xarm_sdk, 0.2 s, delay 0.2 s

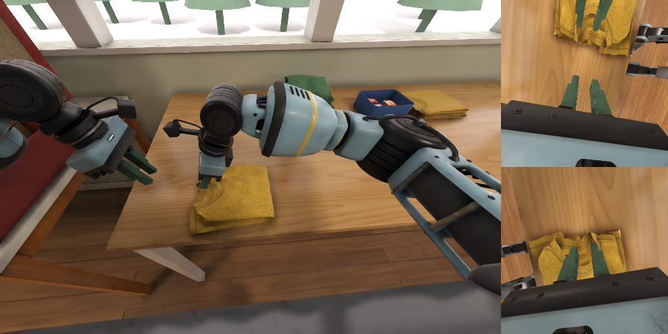R 482 91 61, 0 36 -93, 100 6 2, 22. L 470 207 112, 0 -34 -94, -100 1 0, 20. Base. Head -5 50. Camera 218 -7 415, 64 -6 -77, -9 -100 0
right.set_servo_cartesian([482.1, 91.2, 60.5, 178.6, -21.2, 93.8])
right.set_gripper_position(167)
left.set_servo_cartesian([469.8, 206.8, 112.0, 179.9, -20.2, -90.3])
left.set_gripper_position(158)
base.move(0.0, 0.0, 0.0)
head.move(-5.1, 50.1)

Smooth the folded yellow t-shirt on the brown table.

right.set_servo_cartesian([442.6, 94.6, 59.1, 180.2, -18.4, 90.2])
right.set_gripper_position(190)
left.set_servo_cartesian([469.7, 206.7, 112.1, 179.9, -20.2, -90.3])
base.move(-0.1, 0.0, 0.0)
